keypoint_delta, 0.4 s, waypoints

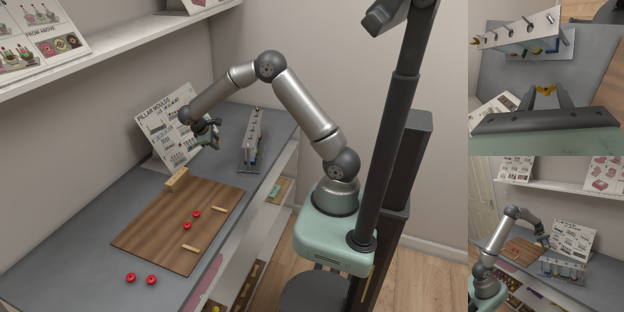R -109 707 1132, 39 82 43, 0 46 -89, 41. Camera 1671, -3 57 82, 100 5 0

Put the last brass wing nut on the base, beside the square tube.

R520495482536461508570443529
